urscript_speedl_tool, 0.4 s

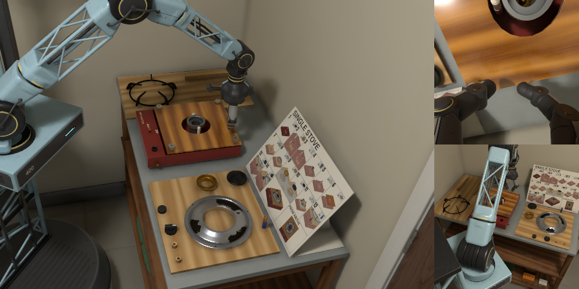R 141 1119 1438, 0 100 0, 2 0 100, 30, tips 0 -28 176, 30 125 157, 0 26 178, -30 124 157. Base. Camera 1247, 5 65 75, 100 -8 0

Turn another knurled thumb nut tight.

speedl(in_tool([-0.018, -0.074, 0.001, 0.01, -0.01, -1.72]), a=5)
rq_move(204)
set_thumb([0.000, 0.000, 0.000])
set_index([0.000, 0.000, 0.000])
set_middle([0.000, 0.000, 0.000])
set_ring([0.000, 0.000, 0.000])
set_base([0.000, 0.000, 0.000])
